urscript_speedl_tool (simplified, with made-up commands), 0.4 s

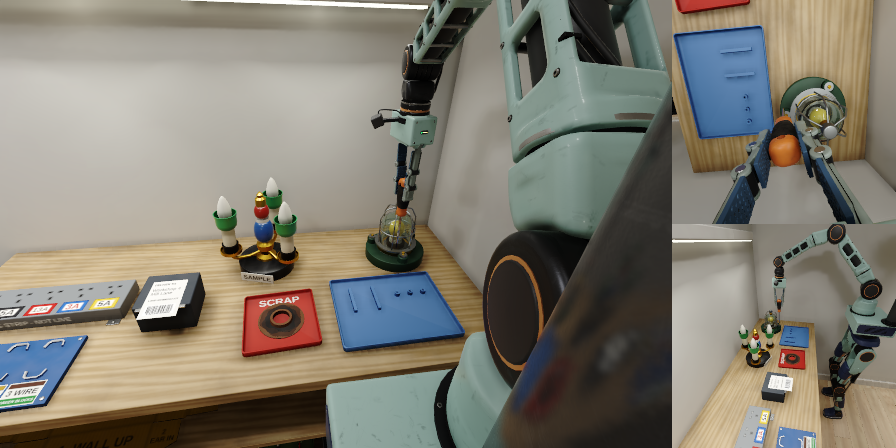R 175 321 716, 0 100 1, -33 0 94, 31. Base. Camera 580, 1 51 86, 100 -2 0

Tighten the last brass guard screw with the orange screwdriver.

speedl(in_tool([-0.043, -0.027, 0.004, -0.01, 0.00, -1.33]), a=5)
rq_move(254)
set_base([0.000, 0.000, 0.000])
